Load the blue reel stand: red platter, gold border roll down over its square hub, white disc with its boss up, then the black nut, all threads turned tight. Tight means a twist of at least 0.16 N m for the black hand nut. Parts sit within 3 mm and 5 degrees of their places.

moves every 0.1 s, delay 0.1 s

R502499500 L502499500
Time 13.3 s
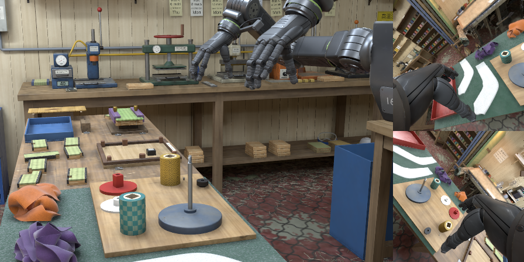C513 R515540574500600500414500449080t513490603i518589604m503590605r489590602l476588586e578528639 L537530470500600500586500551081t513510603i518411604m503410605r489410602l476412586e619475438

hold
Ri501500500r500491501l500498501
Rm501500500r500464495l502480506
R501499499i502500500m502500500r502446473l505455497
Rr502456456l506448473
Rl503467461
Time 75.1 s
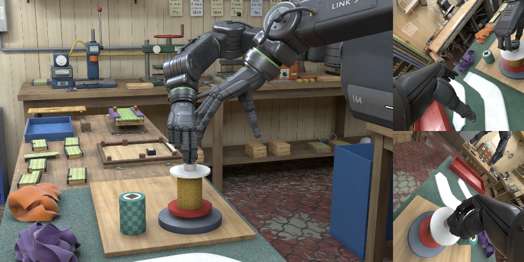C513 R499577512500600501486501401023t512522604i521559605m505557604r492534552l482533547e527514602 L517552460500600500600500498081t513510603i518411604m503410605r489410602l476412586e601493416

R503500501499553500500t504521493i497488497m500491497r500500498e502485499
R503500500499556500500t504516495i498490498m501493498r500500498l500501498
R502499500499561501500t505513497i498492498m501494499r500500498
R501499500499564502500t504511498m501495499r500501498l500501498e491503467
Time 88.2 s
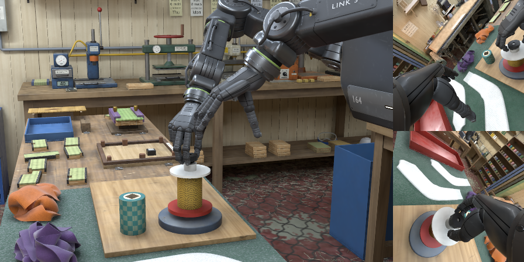C513 R500577512500600501463501407039t512513604i520565605m505565605r492534553l483532548e528507600 L517552459500600500600500498081t513510603i518411604m503410605r489410602l476412586e601493416

R500500502499445499500t501501500i500499500m500499500r500500502l500501502
R501500501499440499500t500504500i500498500m500498500
R502499499498438499500t500501500m500499500
R502499498498449499500t500503500i500498500m500498500e491516461
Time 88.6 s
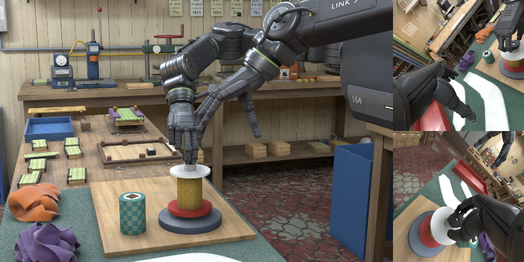C513 R499577513499600501531501405036t513515604i520564605m505564605r492534555l482533550e525523595 L517552460500600500600500498081t513510603i518411604m503410605r489410602l476412586e601493416

R502499499499465499500t501513498i499493499m500494499r500500498l500500499
R502499500500481500500t500500501i500499500m500499500r499500500l500500501
Rt500498500
Rr500500501l500500501
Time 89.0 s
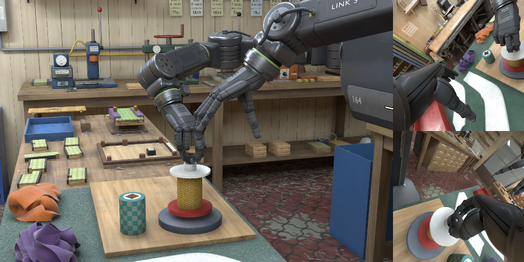C513 R499577512500600499567499426030t513518604i520561605m505561605r492534555l482533550e524524588 L517552459500600500600500498081t513510603i518411604m503410605r489410602l476412586e601493416

Rt500499500
hold
Rt500501500i500498500m500499500
R501499501500505500500t500505500i500495500m500496500
R501499501500512500500i500495500
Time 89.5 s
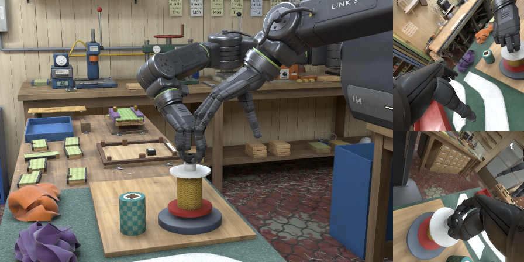C513 R499577512500600499567499425030t513518604i520560605m505561605r492534555l482533550e524524588 L517552459500600500600500498081t513510603i518411604m503410605r489410602l476412586e601493416

R501500502501528500500t500502500i500499500m500498500
R500500502501545500500t501510498i499495499m500497499r500500499l500500499
R501499502500557500500t503522493i498489496m499491496r500500498l500500498e509477535
R501499501499561501500t505531487i498483494m499486494r500500497l501500498
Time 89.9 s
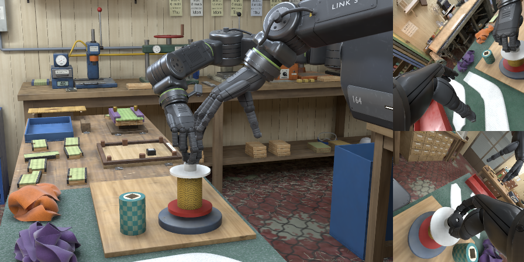C513 R499578512500600501524501403026t512521604i520560605m505559605r492534555l482533549e526521598 L517552460500600500600500498081t513510603i518411604m503410605r489410602l476412586e601493416

R502499501498559501500t504529489l501500498
R503498501498555500500t504530488i498480494m500485495r500500498l501500498e506466503
R503499500499553500500t504529488i497481494m500487495r500500498e502488500
R502499500499556500500t504526490i497484496m500487496r500500498l500500498
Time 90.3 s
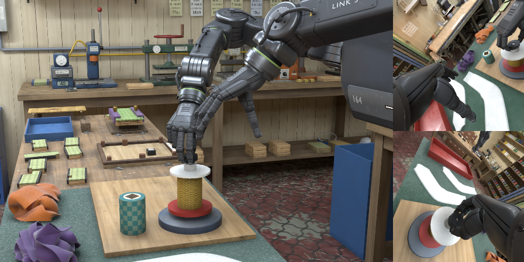C513 R500578513501600501455501411024t511522604i521559605m505558604r492534552l483533547e528509602 L517552459500600500600500498081t513510603i518411604m503410605r489410602l476412586e601493416

R502498500499561501500t506522492i497486496m500490496r500500498l500500498
R501498500499564502500t506518494i498488497m500492497r500500498e491503469
R501498499500565502500t504515496i498489498m500493498r500500498l500500498e491493454
R502499498500564501500t503513497i498490498m500494499r500501498e496475439
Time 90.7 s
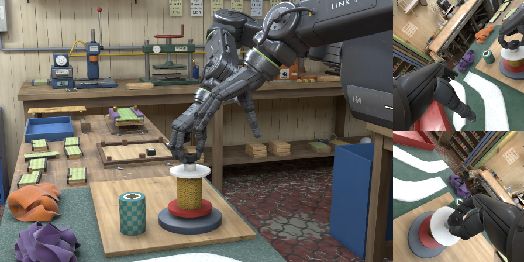C513 R500578513501600500405501467025t513521604i521559605m505558604r492533550l482533545e526510593 L517551460500600500600500498081t513510603i518411604m503410605r489410602l476412586e601492416

R502499499501559501500t502513497m500495499l500501498e503464434
R501498500501545501500t503512497i498491498m500496499e507468445
R501498500501527501500t502508498i499494499m500497499e508477462
R501498500501507501500t501502500i500499500m500499500l500499501e507483482
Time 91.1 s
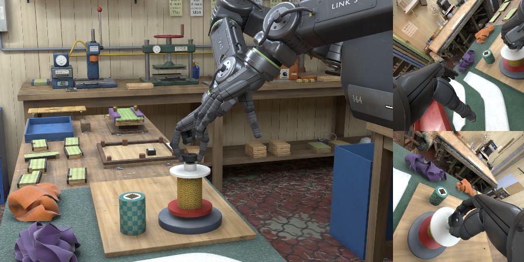C513 R500578512500600499403500525026t512520604i520559606m505558605r492534548l482534543e527499574 L517552459500600500600500498081t513510603i518411604m503410605r489410602l476412586e601492416

R500498501501488500500t500499500i500501500m500501500l500499501
R500499501501466500500t501499500i500502500m500501500
R501499501500449500500t501499500i500502500m500502500e498507545
R501499501500439500500t500498500i500503500m500503500e498516555
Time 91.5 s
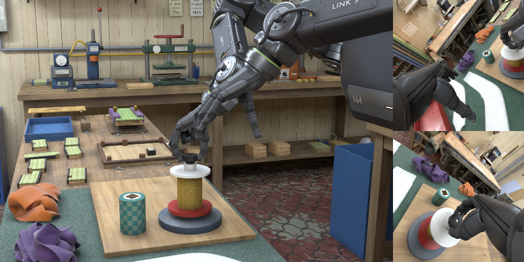C513 R500578512500600500400500493030t512518604i520561606m505560605r492534548l482533544e528497581 L517552459500600500600500498081t513510603i518411604m503410605r489410602l476412586e601493416

R501499502500437500500t500494500i500505500m500506500r500500502l500500501
R500500502500437500500t500495500l500500503e503517546
R501500502499439500500t500497500m500503500r500499505l501499503
R500499501499444500500l501500504e501514520
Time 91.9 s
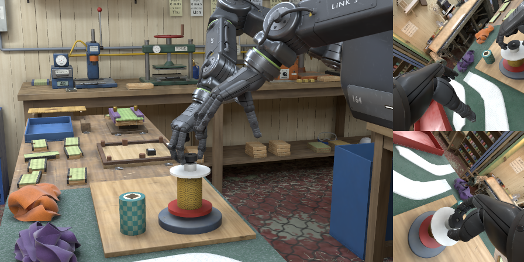C513 R500578513501600502435502424040t512513604i520566606m505566605r492534551l482533546e528502597 L517552460500600500600500498081t513510603i518411604m503410605r489410602l476412586e601493416

R498498499498450501500e497529516
R498498499498451500500i500499500r500500502l500500502e494546513
R499499500499447499500
R501499501499442499500t500502500i500498500r499500502l500500501
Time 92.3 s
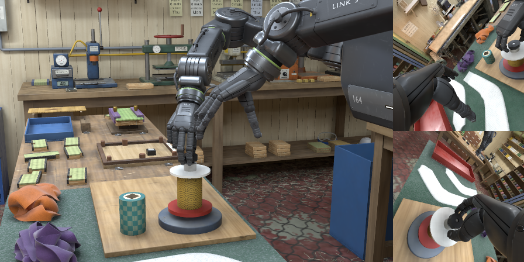C513 R499578512499600502492502400040t512513604i520565606m505566605r492533554l482533549e527514601 L517552460500600500600500498081t513510603i518411604m503410605r489410602l476412586e601493416

R502499500498438499500t501507499i500496499m500497499r499501500
R502499499498441499500t500503500i500497499m500497500r500500501
R502499499499456498500t501506499i500495499m500497499e493513464
R502499499500474499500t501513498i499492499m500494499r500500498l500500498
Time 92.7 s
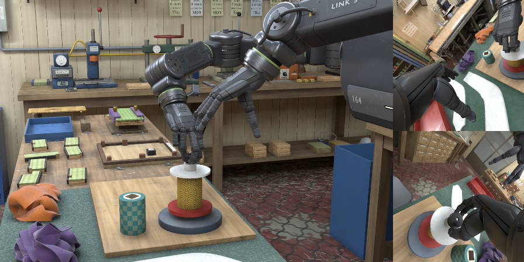C513 R499578512500600499559499419032t513517604i520562605m505563605r492533555l482533550e524524591 L517552460500600500600500498081t513510603i518411604m503410605r489410602l476412586e601493416

R502499500500494500500t502524493i499487497m500489497
R502499501500512500500t502525492i498486497m500488497
R502499502500534500500t502525491i498486496r500500498l501500498
R502499502501551500500t503520493i498489497m500494498r500500498e508483535
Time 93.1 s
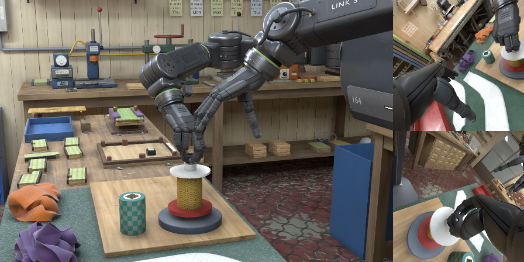C513 R499578512500600500551500414024t512522604i520559605m505558604r492534553l482533548e524524593 L517552460500600500600500498081t513510603i518411604m503410605r489410602l476412586e601493416

R502499501500560500500t504521493i499488497m500493498r500500498l501501498
R501500501499561500500t505524491i499486496m500491497r500500498l500500498
R502500501499557500500t505527489i498484495m499489496r500500498l500500498
R503500501499553500500t505525490i498485496m499490496r500500498l500500498e505471502
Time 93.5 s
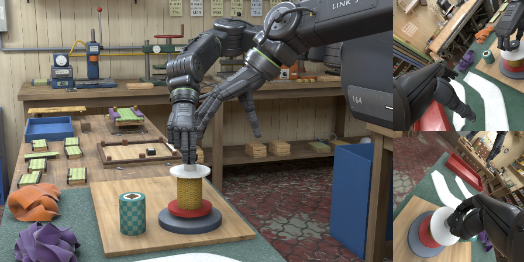C513 R499578513500600501480501402024t512522603i521560605m505558604r492533550l482533545e528512602 L517552460500600500600500498081t513510603i518411604m503410605r489410602l476412586e601493416

R503500500499554500500t504527490i497481495m499487496r500501498e500493497
R502500500499558501500
R501499499499563501500t505525491i498482495m500488496r500501499l500501499
R501499499499565501500t506522493i498485496m501490497r500501499e491499462
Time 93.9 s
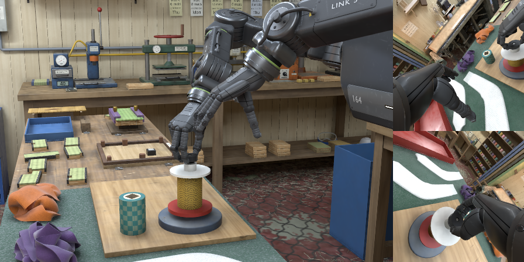C513 R500578513501600500421501439024t511522604i520559605m504558604r492534548l482534544e527511599 L517552460500600500600500498081t513510603i518411604m503410605r489410602l476412586e601492416

R502500499500565501500t505519494i498487497m501492498e493484447
R502500499501564501500t505516496i498489498m500494499l500501499e499468434
R501500499501554501500t504514497i498490498m500496499r499501499e505465437
R501499499501538501500t504512497i498491498m500496499e507474451
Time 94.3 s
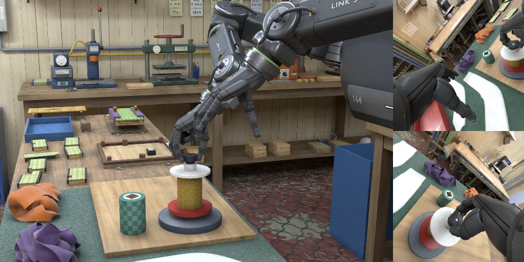C513 R500578512501600499401501512025t512521604i520559606m505558605r492535547l482535543e526502580 L517552460500600500600500498081t513510603i518411604m503410605r489410602l476412586e601492416

R501499500501518501500t502506499i499496499m500498499e508479471
R501500501501500501500t500501500i501500500m501500500r501499501l500499501
R500500501501479500500t500499500i501501500m500501500e503491509
R500500501501458500500t501499500i500502500m500502500
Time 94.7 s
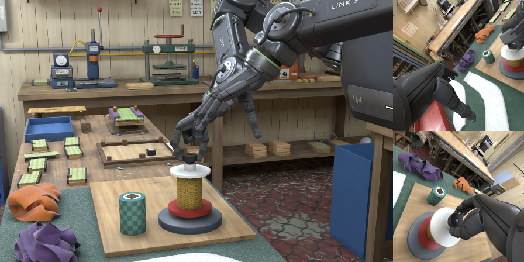C513 R500578512500600500402500518028t511519604i521560606m505559605r492535548l482534543e528496574 L517552459500600500600500498081t513510603i518411604m503410605r489410602l476412586e601493416

R501499501500444500500t501499500i500502500m500502500e497514551
R501499501500438500500t500498500i500503500m500503500
R500499502500437500500t500494500i500505500m500506500r499500503l501499502e501521554
R500500503500437500500i499504500r499499503l501498502
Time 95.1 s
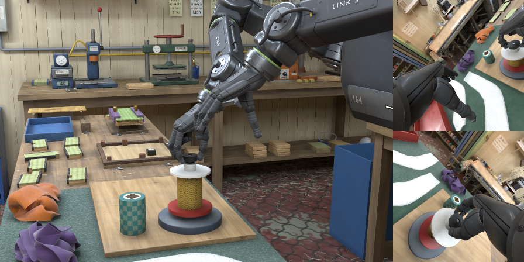C513 R500578512500600501415501448034t512516604i521563606m505563605r492535549l482534544e528500592 L517552460500600500600500498081t513510603i518411604m503410605r489410602l476412586e601492416

R500500502499441500500t500497500i499502500m500502500l500499504
R499498500498447500500r500500504l500500503e500516517
R498497498498452500500l500500502e496537517
R499498499498451500500r500500503l500500501
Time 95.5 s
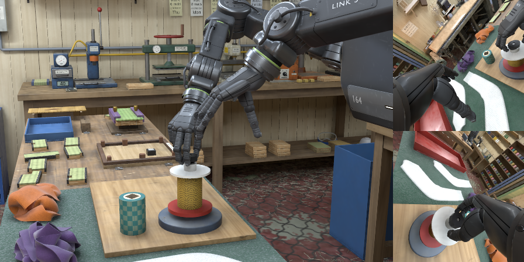C513 R500578512500600502467501405040t512513604i520565606m505565605r492534553l482533548e528506600 L517552459500600500600500498081t513510603i518411604m503410605r489410602l476412586e601492416

R500499501499445499500t501501500i500499499r500500502l500500502
R501499501499440499500t501504500i500497500m500499500
R501499500498437499500t501508499i500496499m500497499r500500499l501500500
R502499499498446499500t500502500i500499500m500499500r500500501l501500501
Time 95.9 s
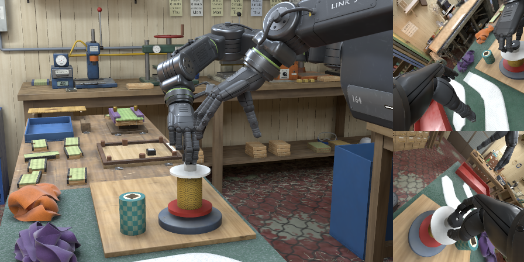C513 R499578513499600501537501407034t513517604i520563605m505564605r492534555l482533549e525522596 L517552460500600500600500498081t513510603i518411604m503410605r489410602l476412586e601492416

R503499499499462499500t500511498i500494499m500495499r500500499l501500500
R502499500500479499500t501518495i499490498m500491498r500500498l500500498
Rt501518495i499490498m500491498l500500498
Rt500495501i500502501m500502502r500500501l500500501
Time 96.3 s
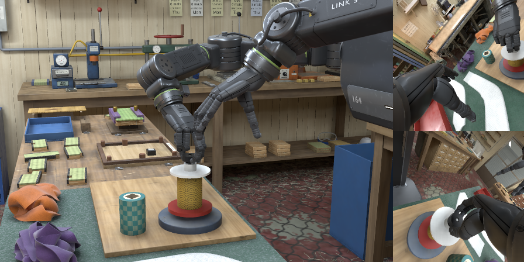C513 R499578512501600499567499426026t513522603i520561605m505560604r492534553l482533548e524526588 L517552460500600500600500498081t513510603i518411604m503410605r489410602l476412586e601492416

R502499500t499493501
Rt499492501m501503501
Rt500498501i500499500m501500500r500500501
R501500501500504500500t500506500i500493499m500494499e500496501 Le498500501
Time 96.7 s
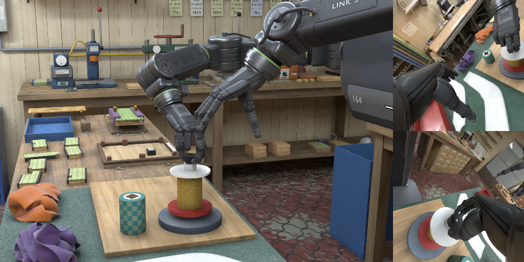C513 R499578512501600500567499426035t512515605i520562606m506563606r492534555l482533550e524526588 L517552460500600500600500498081t513510603i518411604m503410605r489410602l476412586e601492416

R501499501500509500500m500494500
R501499501500524501500t500507500i500497500m500494500
R501499502500543501500t501508498i499496499m500497498
R501500502500557500500t503520494i499490497m499492496r500500498l500500498e509480537
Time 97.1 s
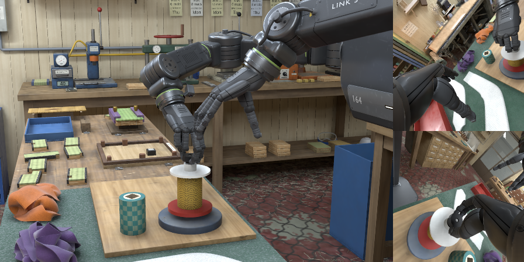C513 R499578512500600501545501411026t511520605i520559606m506558606r492534555l482533550e525523594 L517552459500600500600500498081t513510603i518411604m503410605r489410602l476412586e601492416

R501499502499561500500t505531488i498484495m499486494
R502499501499556500500t506532486i498482494m499484494r500500497l501500498
R503498500498546500500t505532486i497481494l501500498e506464503
R503498500498536500500t506531486i497481494r500500498
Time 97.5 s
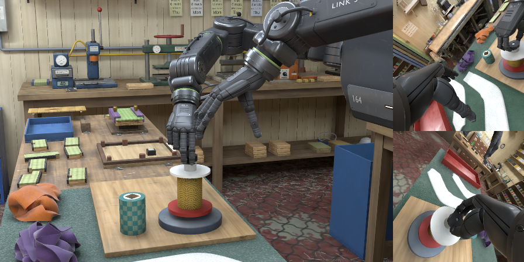C513 R499578512500600501477501403023t511522604i521559605m505557605r492534553l483533547e528511602 L517552460500600500600500498081t513510603i518411604m503410605r489410602l476412586e601492416

R503498500499530500500r500500498l500500498
R502498500500528500500r500500498l500500498
R502498500500528500500
R502498500500528501500r500500498l500501498
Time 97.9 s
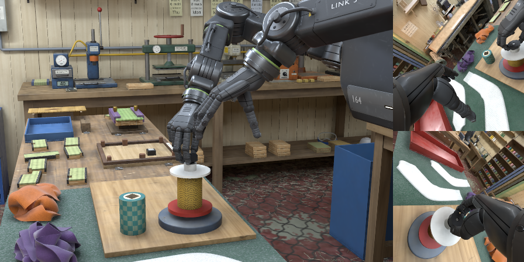C513 R499578512500600500444500417023t509522604i520559605m505557605r492534550l482533545e528505600 L517552460500600500600500498081t513510603i518411604m503410605r489410602l476412586e601492416

R502498500500529501500
R501498500500529501500t510531486m500484493r500501498
R501498500499528501500e496500484
R501498500500525500500
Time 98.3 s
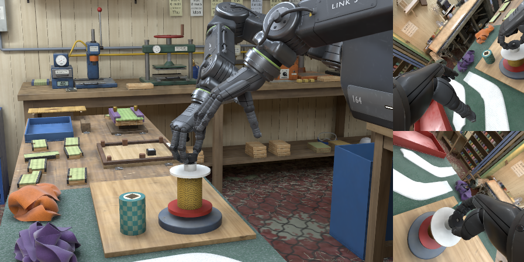C513 R500578512500600500419500442022t506522604i521557605m505558605r492534548l482534544e527506597 L517552459500600500600500498081t513510603i518411604m503410605r489410602l476412586e601492416

R501498501500519500500t514532486r500501499l500501499
R501499501500498500500
Rt516532486
hold
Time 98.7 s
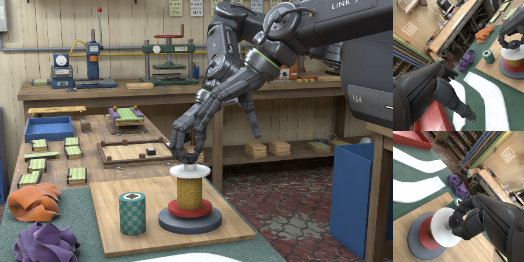C513 R500578512500600500415500447023t507522604i521557605m506558605r492535548l482535543e527506596 L517552459500600500600500498081t513510603i518411604m503410605r489410602l476412586e601492416

Rt516533486i496482494r499501499
R502499500500500500500
Rt513527490i497485495m499487495
Rt505511498i499494499m500495499r501500500
Rt500499500i501500500m501500500
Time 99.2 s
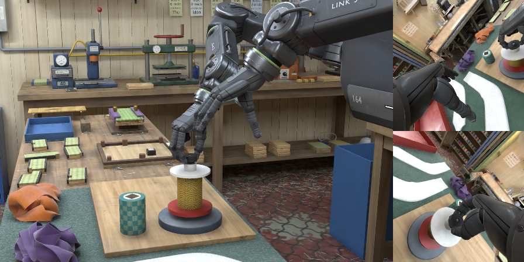C513 R500578512500600499416500446024t508522604i521558605m505558605r491536547l482535543e527506596 L517552460500600500600500498081t513510603i518411604m503410605r489410602l476412586e601492416

Rt500499500i500501500m500501500
Rt501499500i500502500m500501500
Rt501498500i500502500m500502500
Rt502494500i500505500m500504500r500499501l500500501
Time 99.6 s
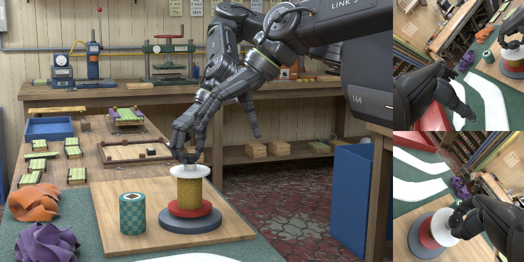C513 R500578512500600499416500446028t507519604i521561606m506560606r492536547l482535543e527506596 L517552460500600500600500498081t513510603i518411604m503410605r489410602l476412586e601492416

Rt504494500m500505499r499500503l500499503
Rt504497500i499502499m500503499r499499503
Rt503500500i499499500m500499500r499499506l500499505
R500498501t502498500i499502500m500501500l500500503
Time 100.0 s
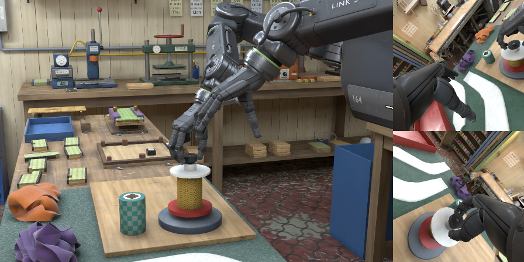C513 R500578512500600500416500446037t511515604i521564605m506564605r492535551l482534546e527506596 L517552460500600500600500498081t513510603i518411604m503410605r489410602l476412586e601492416

R500490502t501493500i499507500m500506500r500499504
R499479506r500500502l500500501
R495469519500499500500
R490462534500497500500r500500501e517483535
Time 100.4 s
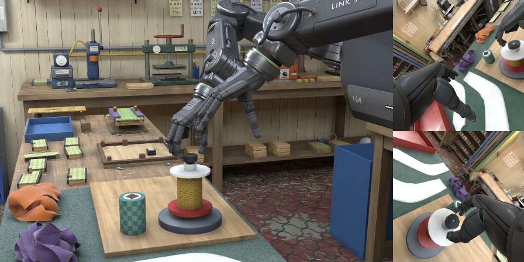C513 R499572515500600500416500446049t512508604i520570605m506570605r491534555l482534549e529503599 L517552459500600500600500498081t513510603i518411604m503410605r489410602l476412586e601492416

R486461545500496500500l501500501e522485544
R484462551500496500500e524491546
R483467554501496500500e525498545
R482471556501496500500l500499501e525504543
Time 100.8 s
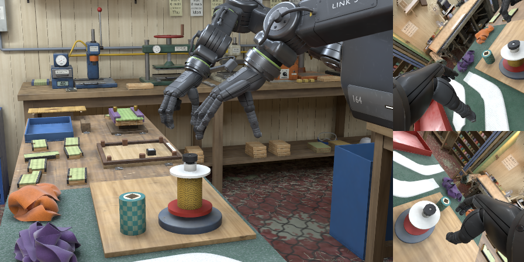C513 R493558532500600499419499442050t512508604i520571605m506570605r492534556l482534549e537500616 L517551460500600500600500498081t513510603i518411604m503410605r489410602l476412586e601492416

R483478553501497500500e523508537
R485484548500497500500e520510530 L501499500
R489491537
R493495525
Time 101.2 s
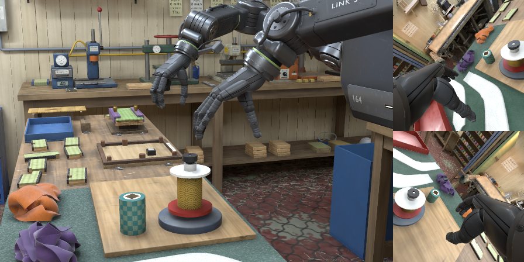C513 R487552549500600499421499439050t512508604i520571605m506570605r492534556l482533550e545503628 L517552460500600500600500498081t513510603i518411604m503410605r489410602l476412586e601492416

R497498513501499500500
hold
hold
hold
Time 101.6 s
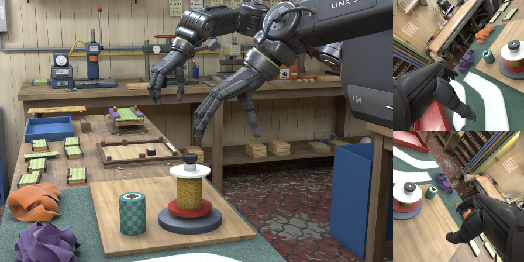C513 R486552553500600500422500438050t512508604i520571605m506570605r492534556l482533550e546504630 L517552460500600500600500498081t513510603i518411604m503410605r489410602l476412586e601492416

hold
hold
hold
hold
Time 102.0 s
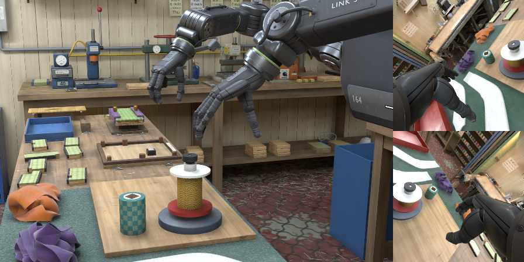C513 R486552553500600500422500438050t512508604i520571605m506570605r492534556l482533550e546504630 L517551460500600500600500498081t513510603i518411604m503410605r489410602l476412586e601492416

hold
hold
hold
hold
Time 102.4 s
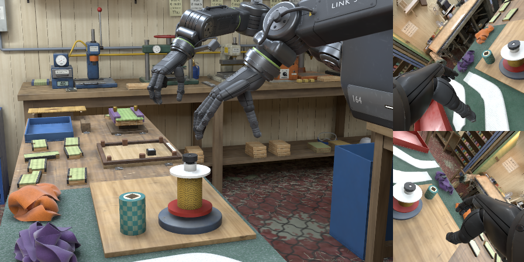C513 R486552553500600500422500438050t512508604i520571605m506570605r492534556l482533550e546504630 L517552460500600500600500498081t513510603i518411604m503410605r489410602l476412586e601492416

done
